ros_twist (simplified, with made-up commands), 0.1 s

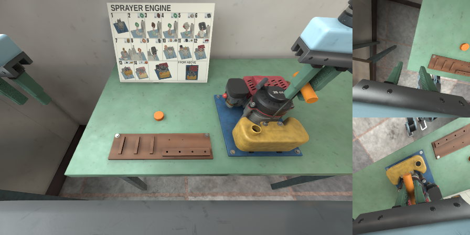R 411 -252 207, -1 0 -100, 20 98 0, 15. L 414 320 187, 0 0 -100, 0 -100 0, 44. Base. Head 0 54. Camera 212 0 397, 58 0 -81, 0 -100 0

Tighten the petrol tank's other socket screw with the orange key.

right_twist: {linear: {x: 0.002, y: 0.001, z: -0.006}, angular: {x: -0.02, y: 0.01, z: 2.00}}
right_gripper: {position: 0.000}
left_twist: {linear: {x: 0.000, y: 0.000, z: 0.000}, angular: {x: 0.00, y: 0.00, z: 0.00}}
left_gripper: {position: 0.044}
cmd_vel: {linear: {x: 0.000, y: 0.000}, angular: {z: 0.00}}
head: {pan: 0.00, tilt: 0.00}
